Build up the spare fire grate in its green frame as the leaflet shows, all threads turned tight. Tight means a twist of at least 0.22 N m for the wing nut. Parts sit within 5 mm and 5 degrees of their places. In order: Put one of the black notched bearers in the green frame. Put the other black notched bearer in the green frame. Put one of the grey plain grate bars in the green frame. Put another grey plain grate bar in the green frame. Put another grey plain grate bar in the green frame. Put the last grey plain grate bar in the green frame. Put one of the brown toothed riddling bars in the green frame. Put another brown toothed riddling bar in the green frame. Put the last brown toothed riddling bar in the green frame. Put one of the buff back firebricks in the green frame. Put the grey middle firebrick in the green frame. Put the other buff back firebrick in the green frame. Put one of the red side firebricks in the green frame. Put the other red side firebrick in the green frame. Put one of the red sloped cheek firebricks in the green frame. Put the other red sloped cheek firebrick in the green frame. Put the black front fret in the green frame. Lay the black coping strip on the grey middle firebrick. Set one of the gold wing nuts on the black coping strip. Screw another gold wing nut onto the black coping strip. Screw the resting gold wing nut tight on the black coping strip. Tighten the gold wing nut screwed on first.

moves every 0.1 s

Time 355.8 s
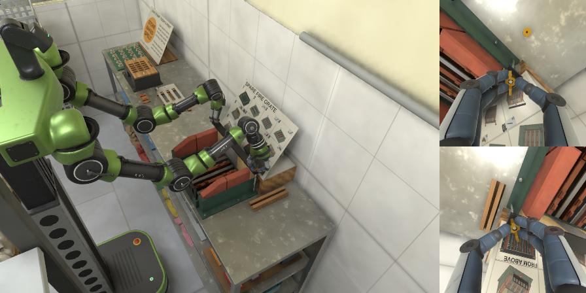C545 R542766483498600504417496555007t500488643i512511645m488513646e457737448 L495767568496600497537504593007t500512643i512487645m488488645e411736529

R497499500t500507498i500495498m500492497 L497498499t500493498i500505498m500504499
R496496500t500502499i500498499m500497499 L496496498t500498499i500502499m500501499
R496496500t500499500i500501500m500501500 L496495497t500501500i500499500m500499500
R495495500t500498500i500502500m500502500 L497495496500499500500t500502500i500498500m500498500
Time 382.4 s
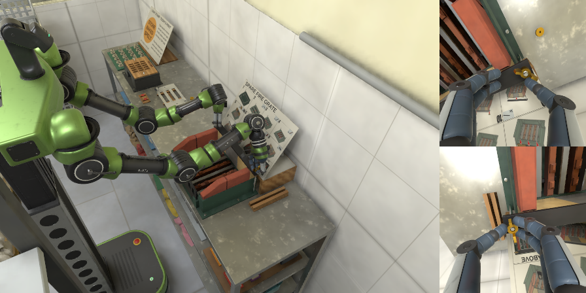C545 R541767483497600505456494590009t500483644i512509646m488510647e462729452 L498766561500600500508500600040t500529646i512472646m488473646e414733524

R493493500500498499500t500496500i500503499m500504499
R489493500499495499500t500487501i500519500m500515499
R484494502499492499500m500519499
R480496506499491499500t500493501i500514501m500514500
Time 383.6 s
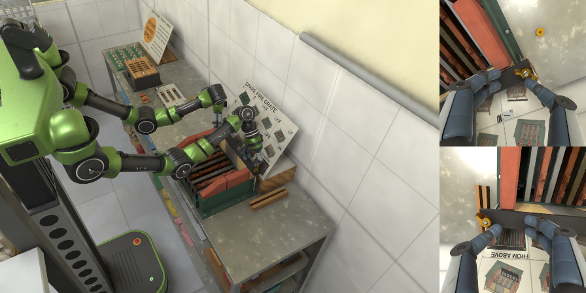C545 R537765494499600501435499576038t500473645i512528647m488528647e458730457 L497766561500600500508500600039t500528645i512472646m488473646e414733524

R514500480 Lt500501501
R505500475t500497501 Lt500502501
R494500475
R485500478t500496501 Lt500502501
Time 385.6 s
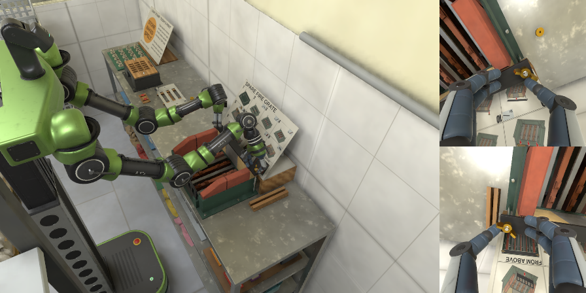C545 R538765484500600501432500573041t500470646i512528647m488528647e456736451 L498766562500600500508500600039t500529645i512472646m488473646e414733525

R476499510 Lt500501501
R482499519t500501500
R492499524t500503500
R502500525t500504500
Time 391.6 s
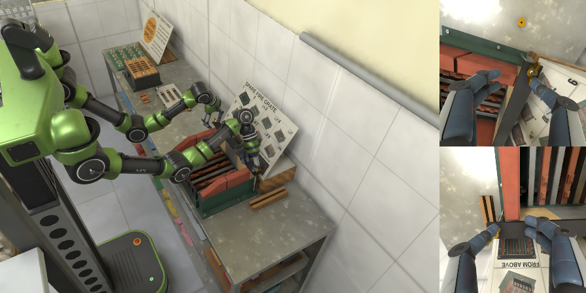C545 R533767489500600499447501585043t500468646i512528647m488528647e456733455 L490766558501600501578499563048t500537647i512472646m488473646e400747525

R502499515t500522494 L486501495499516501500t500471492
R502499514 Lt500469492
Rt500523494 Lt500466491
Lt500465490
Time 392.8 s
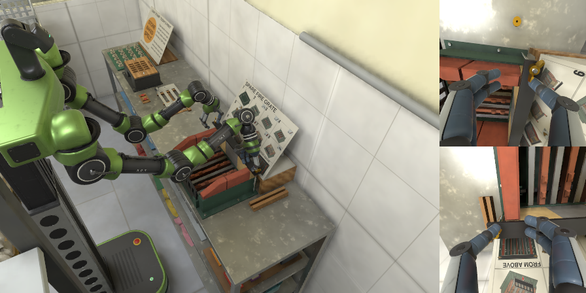C545 R534767489500600498449501586039t500472645i512528647m488528647e456733455 L489766558501600500586499551046t500535646i512472646m488473646e398748525

R492493496
R490488496t500521493
R491480497501498499500t500517494
R493476498501495499500t500512495
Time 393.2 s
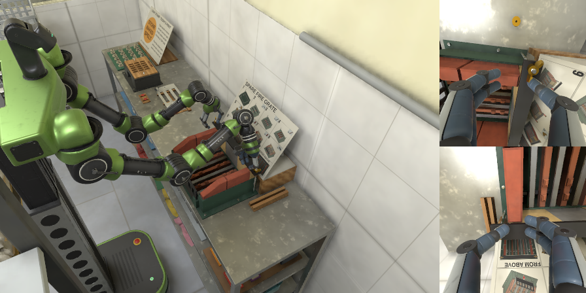C545 R533765487499600500447500585025t500486642i512528647m488528647e455735454 L490766558501600500586499551044t500533646i512472646m488473646e398748525

R497480497500483500500t500491503
R500486496500470500500t500481506
R501490496500461500500t500480506
R502492496500458499500
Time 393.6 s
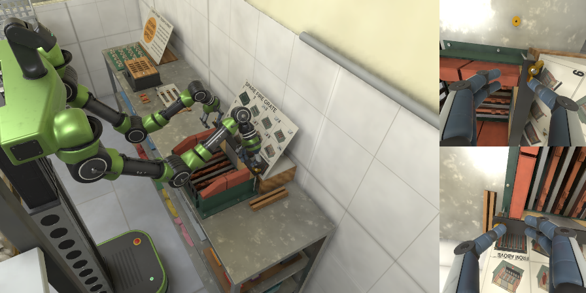C545 R533760487499600500426500567034t500477644i512528647m488528647e454737452 L490766558501600500586499551044t500534646i512472646m488473646e398748525

R504494496500457499500
R505497495501457499500
R506499495501458499500
R507501494501458500500
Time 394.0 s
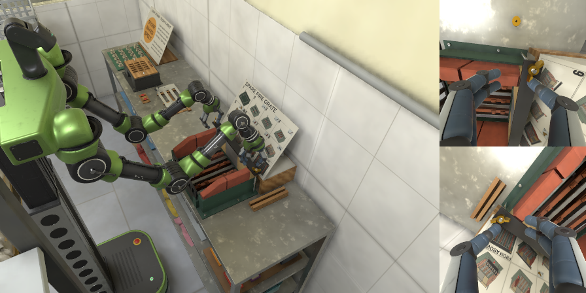C545 R536759485499600500402499522039t500472646i512528647m488528647e452742447 L490766558501600500586499551044t500534646i512472646m488473646e398748525

R509502494500458499500
R509505495500462499500
R505509496501474499500
R500513497
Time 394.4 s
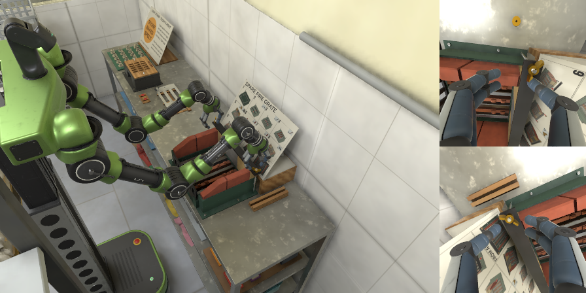C545 R539761484500600499402500481040t500471646i512528647m488528647e453743442 L490766558501600500586499551044t500534646i512472646m488473646e398748525

R497513498
R495511497
R495507495
R494503494
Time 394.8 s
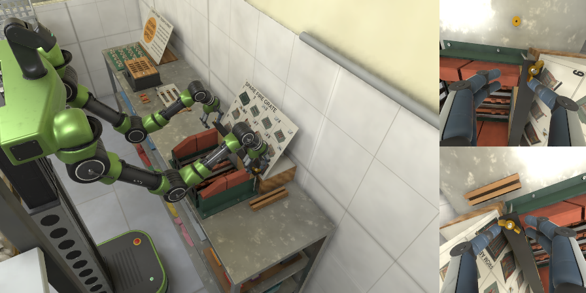C545 R540766483500600500403500474040t500471646i512528647m488528647e451745441 L490766558501600500586499551044t500534646i512472646m488473646e398748525

hold
hold
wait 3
R495497498
R494496498
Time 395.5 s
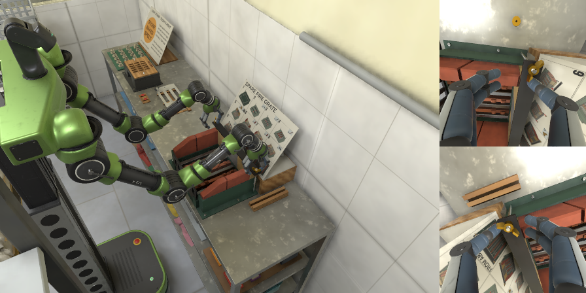C545 R539767482500600500403500474040t500471646i512528647m488528647e451746440 L490766558501600500586499551044t500534646i512472646m488473646e398748525

hold
hold
hold
R495497495t500501499
R495497492
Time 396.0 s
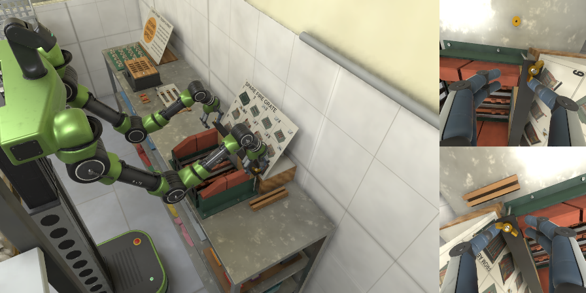C545 R539767482500600500403500474042t500469646i512528647m488528647e451746440 L490766558501600500586499551044t500533646i512472646m488473646e398748525

R493497489t500502499
R492497488t500504499
R491497487
R491497486t500508499
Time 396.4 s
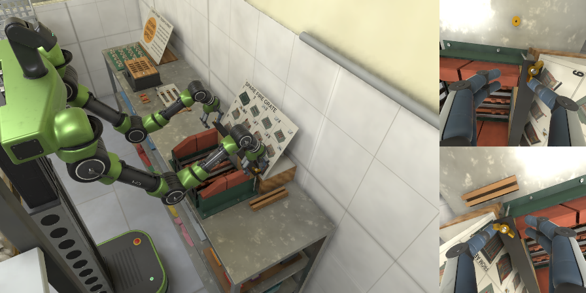C545 R537766481500600501404500473047t500464646i512528647m488528647e449747439 L490766558502600500586499551044t500533646i512472646m488473646e398748525

Rt500511499
Rt500514498
R495498490t500516498
R495498490t500519497
Rt500520497
Rt500516497i500506500m500506500 Lt500470489i500496500m500496500
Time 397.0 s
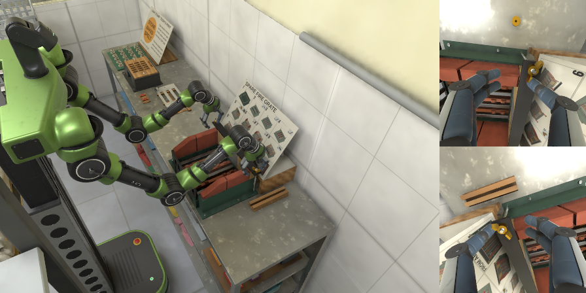C545 R537766480500600501404500472049t500462646i512528647m488528647e449748438 L490766559502600500586499550043t500533646i512472646m488473646e398749525

R497498492t500507498i500515500m500514500 L489500498t500479493i500488500m500487500
R499498496t500502498i500517500m500517500 L492500501500500502500t500486495i500483500m500482500
R501498500t500501499 L496500503t500488496
R504497504t500500499 L501499503t500489497
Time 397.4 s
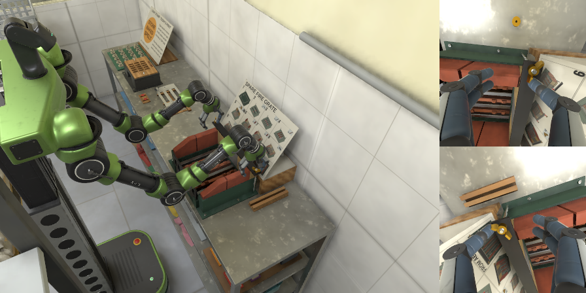C545 R537766480500600501404500472066t500460645i512543647m488543647e449747439 L489766559501600500587500549060t500535645i512458646m488458647e399748525

R506494507t500500499 L506497504t500491498m500497500
R506491510t500499500 L509493504t500494499
R504487510t500496500 L509487503t500498500
R503482508t500494501 L506481503t500504501
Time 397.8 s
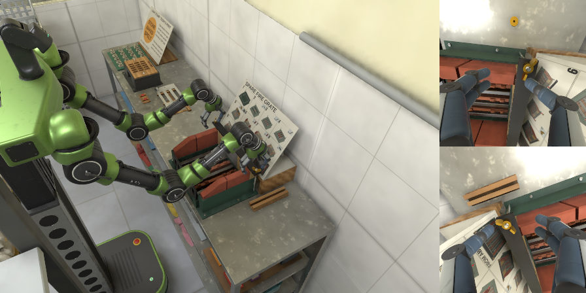C545 R539764483500600500403500474069t500459645i512545647m488545647e452744441 L492764559500600500587501550057t500529643i512455646m488455647e402745527

R501477504500501500500 L503477502500499499500t500514502
R499474500501502500500t500496500 L499475502499498499500t500515501
R493468487502507500500t500498500 L486471507498494498500t500513501
R486463469504513500500 L470466515498488498500
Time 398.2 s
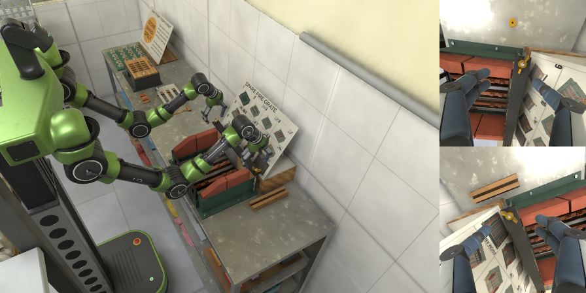C545 R539756483500600501403500477075t500454645i512545647m488545647e455742443 L492756561501600499585500552071t500543645i512455646m488455647e405742528

R479463450506521499500 L453467524497482497500
R474468437508527499500 L442472529497477496500
R471476431509532498500 L436478532496474495500
R469482428510534498500 L433483534496472494500
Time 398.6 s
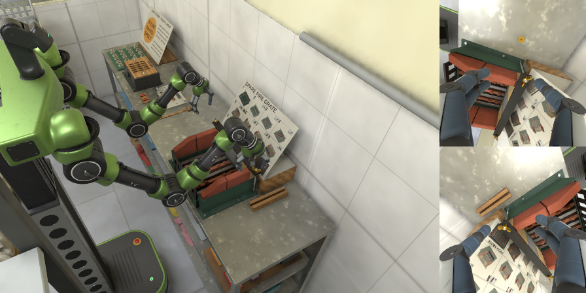C545 R532744465503599510400503505075t500453646i512545647m488545647e452746435 L475746570507600496570498571074t500546646i512455646m488455647e398746532

R469487427509536496500 L433487534496471494500
R469490427509537496500 L432490535497470494500
R469493428508537495500 L432491534498469494500
R469496429507537494500 L431493534498468494500
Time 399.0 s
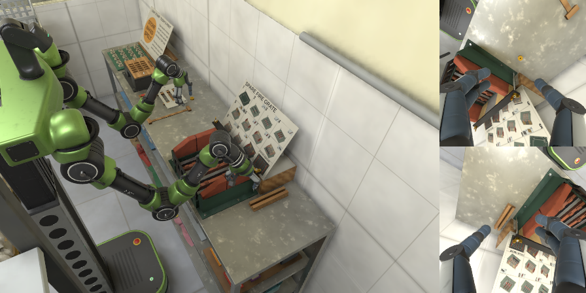C545 R522740440515597518412505547075t500453646i512545647m488545647e445754424 L453742581517599496541497591074t500546646i512455646m488455647e387752536

R471500435505534494500 L431494534499467494500
R475503444504530494500 L431496534500467493500
R482506459503523496500 L432498534501466493500
R488508472501516497500 L433500534501466493500
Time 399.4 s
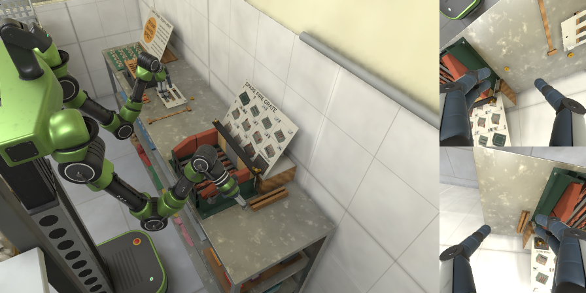C545 R514741420528595517435506575075t500453646i512545647m488545647e437759417 L430740593526597504503495600074t500546646i512455646m488455647e377756538

R493507485500509499500 L438503531502468495500
L446505527502472496500
L459506520502478497500
L472507513502485498500
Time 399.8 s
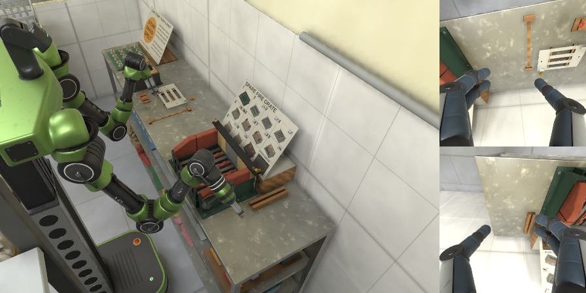C545 R512743417530594514441507580075t500453646i512545647m488545647e434760416 L411742602529595515469495595074t500546646i512455646m488455647e368759538

L485505507
L493504502501497500500
hold
hold
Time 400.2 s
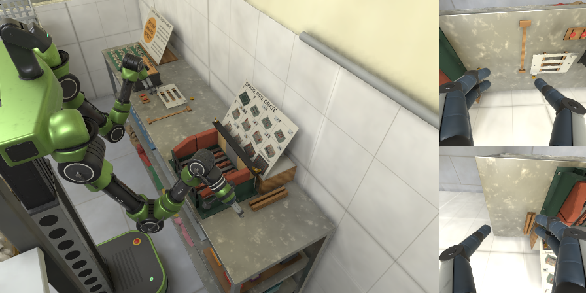C545 R512743417530594514441507580075t500453646i512545647m488545647e434760416 L407743604529594518463494593074t500546646i512455646m488455647e366760537

L499499500
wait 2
R499500499
R501501500
R502502500
hold
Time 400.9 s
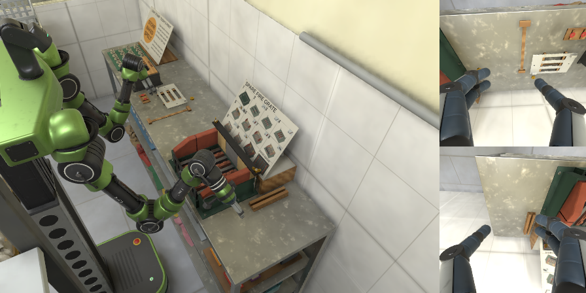C545 R513743417530594514441507580075t500453646i512545647m488545647e434760416 L407743604528594518463494592074t500546646i512455646m488455647e366760537

hold
hold
hold
hold
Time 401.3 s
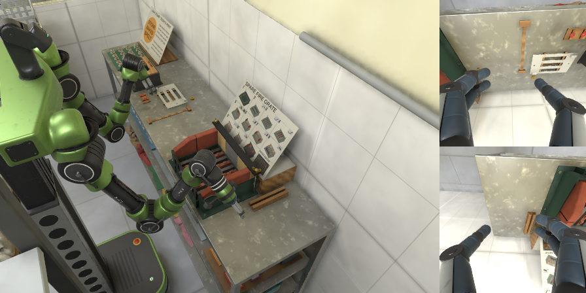C545 R513744417530594514441507580075t500453646i512545647m488545647e434760416 L407743604528594518463494592074t500546646i512455646m488455647e366760537

hold
hold
hold
hold
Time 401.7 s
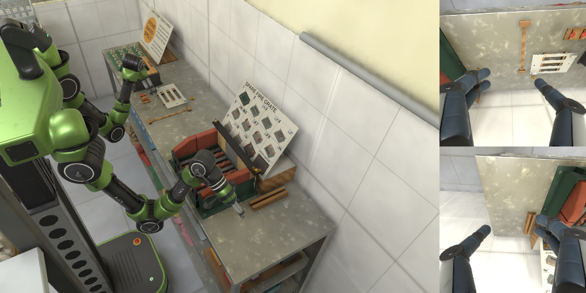C545 R513744417530594514441507580075t500453646i512545647m488545647e434760416 L407743604528594518463494592074t500546646i512455646m488455647e366760537

done
